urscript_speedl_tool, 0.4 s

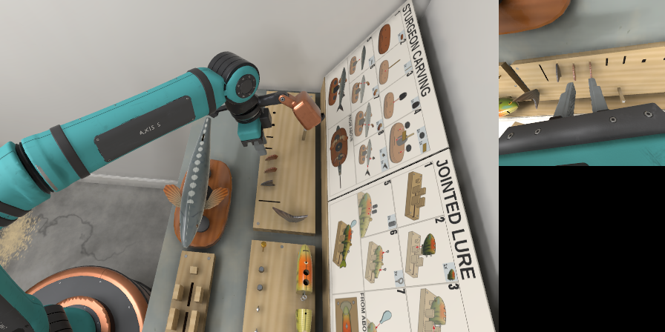R 15 665 440, 26 96 -9, 3 8 100, 24. Base. Camera 1645, -2 87 50, 100 3 0

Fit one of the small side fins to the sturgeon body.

speedl(in_tool([-0.012, 0.020, 0.070, -0.06, 0.09, 0.12]), a=5)
rq_move(199)
set_base([0.000, 0.000, 0.000])
